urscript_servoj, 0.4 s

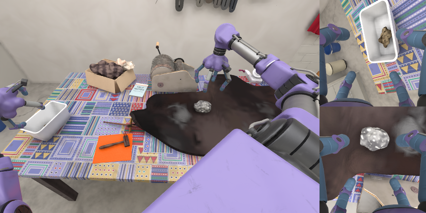R joints 11 76 75 122 -126 12, 456 -722 1010, -4 9 -100, 95 32 0, 126, tips 0 -73 179, 72 0 179, 0 73 179, -73 0 179. L joints 48 -7 69 32 -98 95, 860 144 1038, 58 -16 -80, -44 -89 -14, 124, tips 0 72 179, 72 0 179, 0 -71 179, -72 0 179. Camera 83 -51 1532, 55 -44 -71, -62 -78 0
servoj([0.2004, 1.3195, 1.3172, 2.1347, -2.1956, 0.2165]) # right
rq_move(91) # right
set_thumb([0.000, -0.073, 0.179]) # right
set_index([0.072, 0.000, 0.179]) # right
set_middle([0.000, 0.073, 0.179]) # right
set_ring([-0.073, 0.000, 0.179]) # right
servoj([0.8430, -0.1298, 1.2074, 0.5561, -1.7042, 1.6555]) # left
rq_move(93) # left
set_thumb([0.000, 0.072, 0.179]) # left
set_index([0.072, 0.000, 0.179]) # left
set_middle([0.000, -0.071, 0.179]) # left
set_ring([-0.072, 0.000, 0.179]) # left

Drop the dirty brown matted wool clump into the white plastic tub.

servoj([0.2009, 1.3188, 1.3178, 2.1338, -2.1967, 0.2177]) # right
set_middle([0.000, 0.072, 0.178]) # right
set_ring([-0.072, 0.000, 0.179]) # right
servoj([0.8407, -0.1295, 1.2252, 0.5699, -1.7354, 1.6702]) # left
set_middle([0.000, -0.072, 0.179]) # left
set_ring([-0.073, 0.000, 0.179]) # left
